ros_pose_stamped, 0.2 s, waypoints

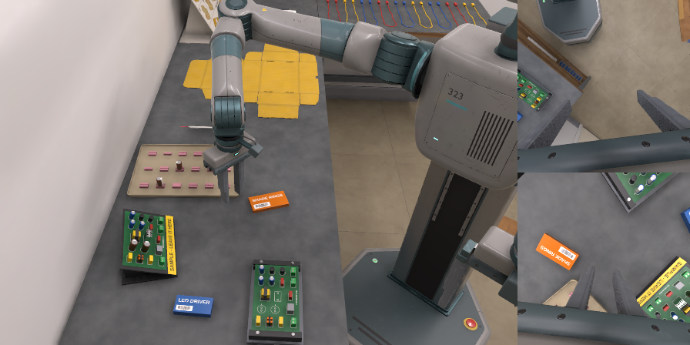R 477 -422 129, 1 1 -100, 100 -9 1, 35. L 559 226 362, 0 0 -100, 0 100 0, 128. Base. Camera 1044 204 992, -53 -50 -68, -69 73 1
right_pose: {position: {x: 0.4773, y: -0.4219, z: 0.1292}, orientation: {x: 0.738, y: 0.674, z: 0.006, w: 0.000}}
right_gripper: {position: 0.0350}
left_pose: {position: {x: 0.5585, y: 0.2258, z: 0.3622}, orientation: {x: 0.000, y: -1.000, z: 0.000, w: 0.001}}
left_gripper: {position: 0.1280}
base: {forward: 0.0000, left: 0.0000, turn_left: 0.000}

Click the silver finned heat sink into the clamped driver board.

right_pose: {position: {x: 0.4170, y: -0.5475, z: 0.1192}, orientation: {x: 0.866, y: 0.500, z: 0.001, w: 0.000}}
left_pose: {position: {x: 0.5590, y: 0.2263, z: 0.3621}, orientation: {x: 0.000, y: -1.000, z: 0.000, w: 0.001}}
base: {forward: 0.0006, left: 0.0006, turn_left: 0.001}
